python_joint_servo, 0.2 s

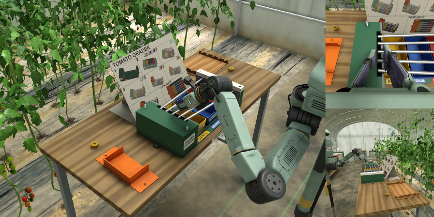R joints -98 80 57 130 97 81 -26, 650 218 161, 71 -3 -71, -3 -100 1, 18. Torso joints 607. Base. Camera 4 1109 957, 51 -62 -59, -77 -63 0
arm.servo_j([-1.716, 1.390, 0.999, 2.268, 1.696, 1.419, -0.458])
arm.gripper.move(0.018)
torso.move(0.607)
base.move(0.000, 0.000, 0.000)

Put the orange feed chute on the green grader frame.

arm.servo_j([-1.766, 1.354, 1.002, 2.162, 1.675, 1.404, -0.288])
